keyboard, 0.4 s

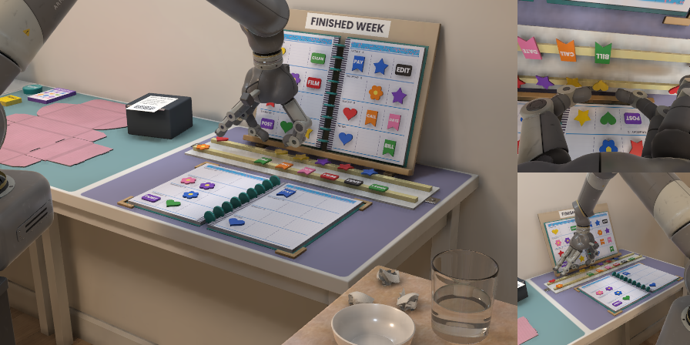R 25 547 1583, 7 99 14, -82 -2 57, 38, tips 0 -32 158, 30 124 157, 0 29 161, -30 125 157. Base. Camera 589, -1 36 93, 100 2 0

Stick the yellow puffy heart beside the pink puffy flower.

> d6 f11 w6
